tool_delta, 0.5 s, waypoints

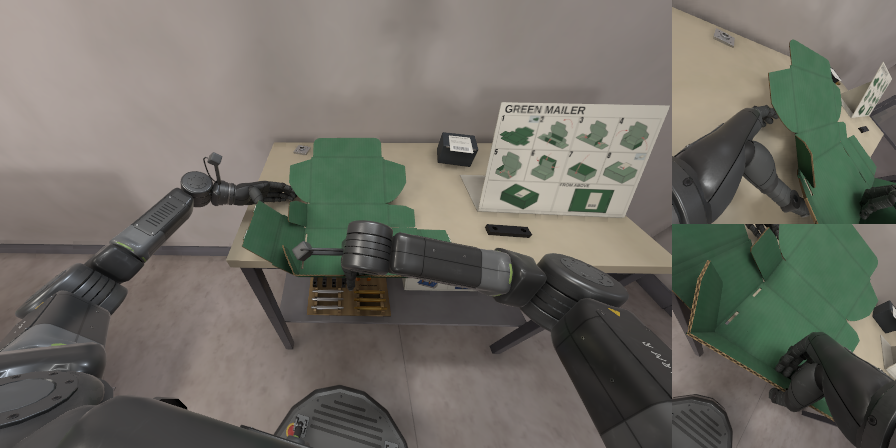R 30 486 288, 0 99 -13, 1 13 99, 24, tips 15 17 125, 21 56 126, 4 57 126, -12 55 122, -28 56 109. L -148 449 494, 86 37 -35, -30 -20 -93, 96, tips 15 26 115, 21 -120 115, 3 -120 117, -12 -121 113, -28 -117 92. Base. Head 13 45. Camera 1385, -1 73 68, 100 1 0

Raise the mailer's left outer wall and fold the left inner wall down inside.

R500505500508500500476t503537489i499483492m501490495r501492497l500497500 L500500500500500500499t500500500i500500500m501500500r500500500l500500500 B500500500
